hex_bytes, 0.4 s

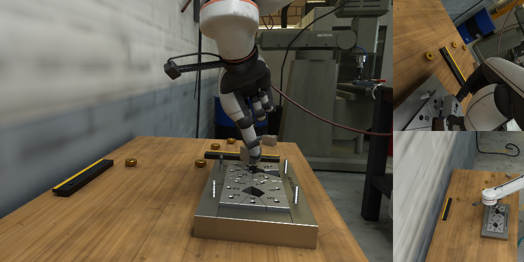R 116 160 618, 34 94 2, 1 -3 100, 17, tips 21 40 176, 21 92 178, 9 64 89, -15 61 79, -31 60 72. Base. Camera 243, 0 20 98, 100 -1 0

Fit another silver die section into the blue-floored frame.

8297E186F8077F4810FC6800800800800800800800800800800800800800800800800800800
